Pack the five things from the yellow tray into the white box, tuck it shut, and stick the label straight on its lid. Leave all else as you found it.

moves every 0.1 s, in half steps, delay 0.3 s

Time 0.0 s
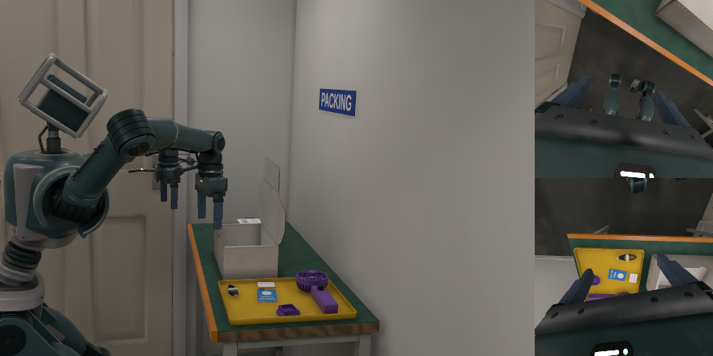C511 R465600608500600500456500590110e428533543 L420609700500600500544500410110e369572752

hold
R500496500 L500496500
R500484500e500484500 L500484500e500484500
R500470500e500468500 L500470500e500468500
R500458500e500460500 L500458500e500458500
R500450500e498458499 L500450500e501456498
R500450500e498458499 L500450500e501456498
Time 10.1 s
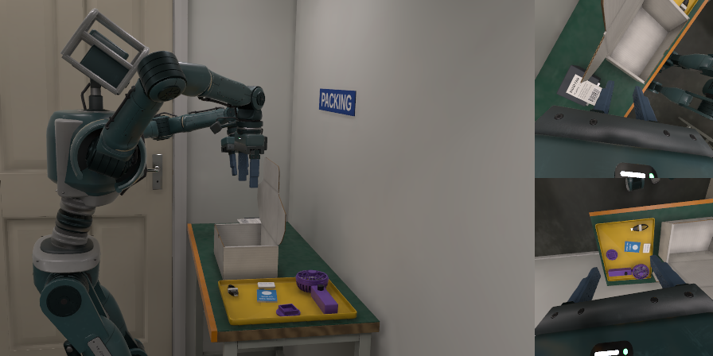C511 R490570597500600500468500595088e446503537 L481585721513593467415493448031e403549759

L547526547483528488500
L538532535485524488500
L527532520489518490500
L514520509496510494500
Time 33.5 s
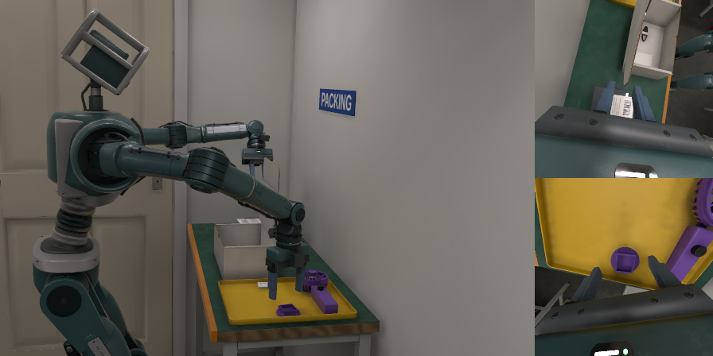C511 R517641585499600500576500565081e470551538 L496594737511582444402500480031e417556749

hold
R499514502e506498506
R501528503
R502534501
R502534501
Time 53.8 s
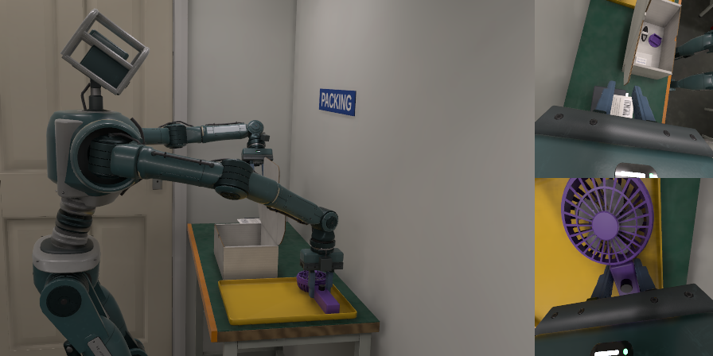C511 R541650610500600500598500520036e482563576 L496594737511582444402500480031e417556749

R453428466
R429434460
R416446461e466458401
R407454475e462470412
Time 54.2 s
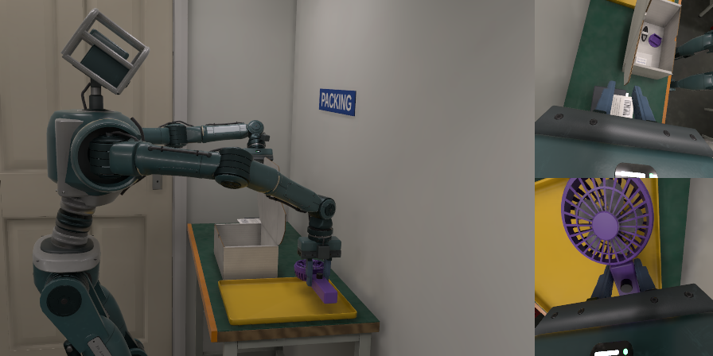C511 R538639607500600500598500520036e482555570 L496593737511582444402500480031e417555749

R405458493500500500500
R406462519
R412468545
R425474567
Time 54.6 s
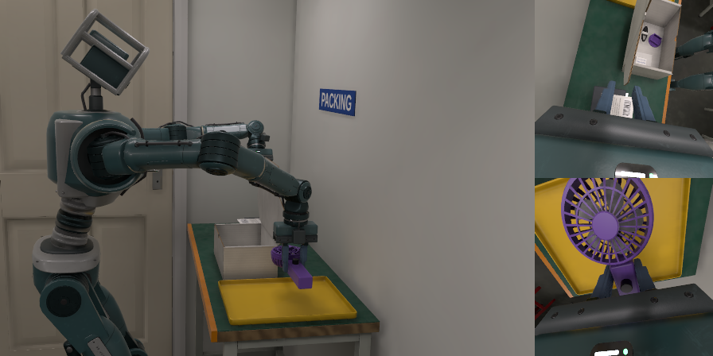C511 R522629600500600500598500520036e475543549 L496594737511582444402500480031e417556749

R438478584499500502500
R449484594
R460488598e529484578
R470492602e527486586
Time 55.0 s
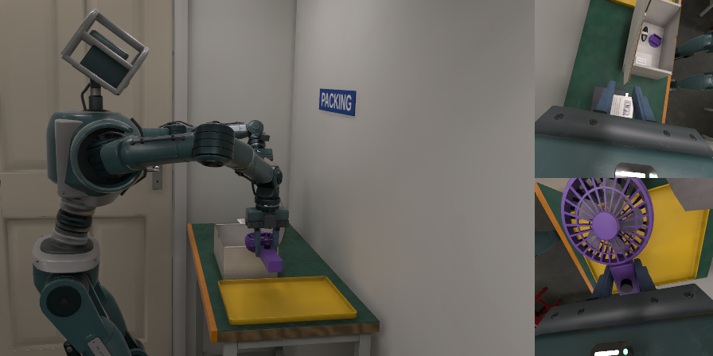C511 R502621611500600500598500520036e473538545 L496593737511582444402500480031e417556749

R476494604e523494591
R477498605e519502596
R483498607
R486500605
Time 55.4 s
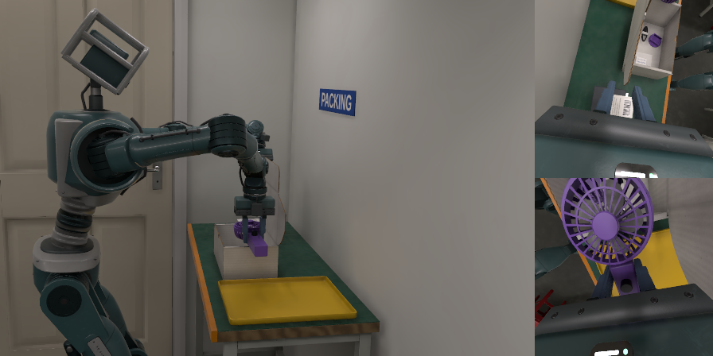C511 R493619633500600500598500520036e479535562 L496594737511582444402500480031e417555749

R487502606
R488504604
R490506598
R492506580
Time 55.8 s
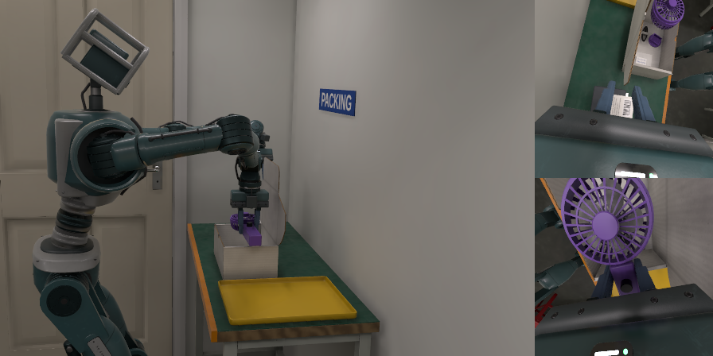C511 R489619656500600500598500520036e481536584 L496594737511582444402500480031e417555749

R495504556
R499500527
R500500506
hold
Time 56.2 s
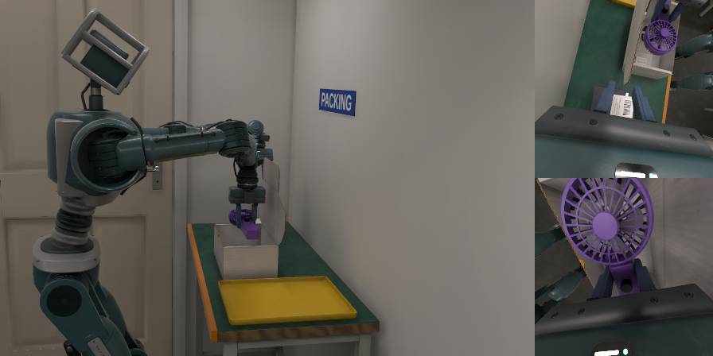C511 R487620675500600500598500520036e479541603 L496594737511582444402500480031e417555749

hold
R501522498
R501546498
R503572499
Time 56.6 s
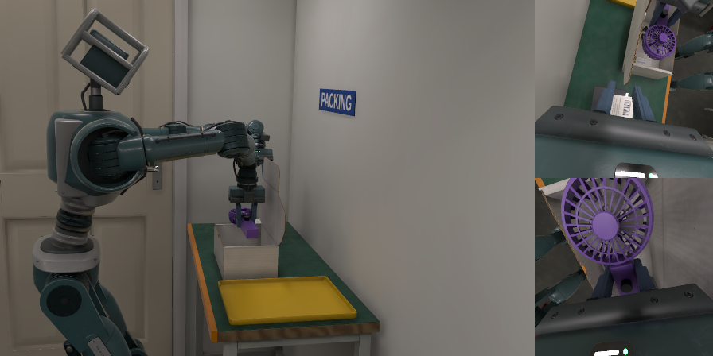C511 R487621678500600500598500520036e478542607 L496594737511582444402500480031e417555749

R504588499e496544516
R503582499
R504564499
R503546499
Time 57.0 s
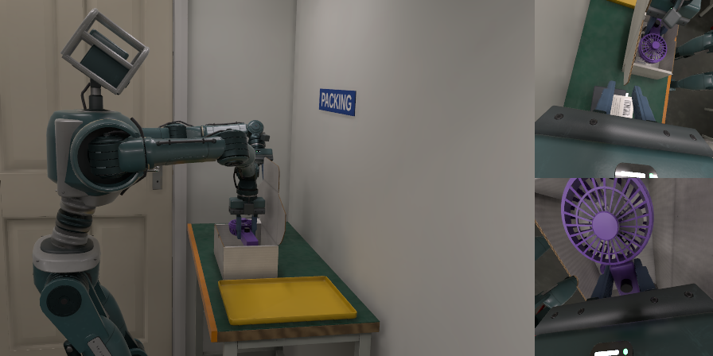C511 R487630678500600500598500520036e478547608 L496594737511582444402500480031e417555749

R502530501500500500514
R500514500
hold
R500500500
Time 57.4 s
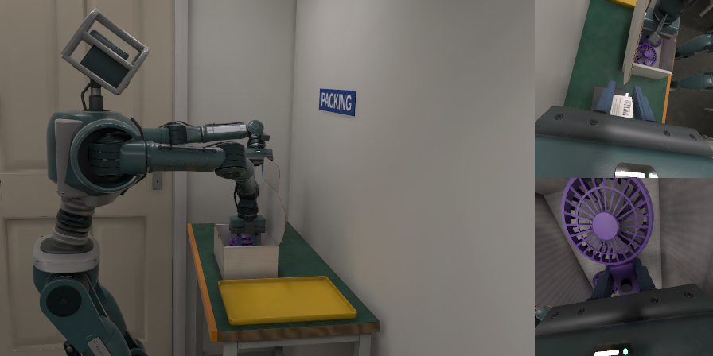C511 R487646678500600500598500520036e477556611 L496594737511582444402500480031e417555749

hold
hold
hold
R498478499
